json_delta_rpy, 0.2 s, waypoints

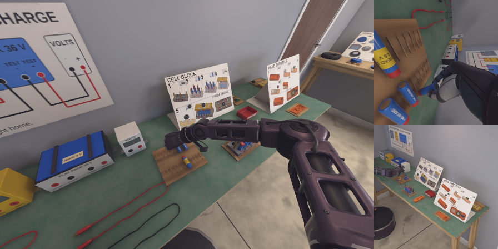R 463 148 60, 49 40 -78, -64 77 0, 7, tips 12 25 104, 13 52 106, 6 37 60, -8 34 53, -18 33 48. Base. Camera 132 13 529, 70 12 -70, 17 -99 0

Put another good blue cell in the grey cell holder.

{"arm": {"position": {"x": 0.0, "y": 0.0, "z": 4.0}, "grip": 0.00, "thumb": {"thumb_x": 0.1, "thumb_y": 9.8, "thumb_z": -3.0}, "index": {"index_x": 0.8, "index_y": -9.2, "index_z": -3.0}, "middle": {"middle_x": 0.0, "middle_y": -0.1, "middle_z": -1.4}, "ring": {"ring_x": 0.0, "ring_y": -0.1, "ring_z": -2.0}, "little": {"little_x": 0.1, "little_y": -0.1, "little_z": -0.9}}, "base": {"forward": 0.1, "left": 0.1, "turn_left": 0.0}}
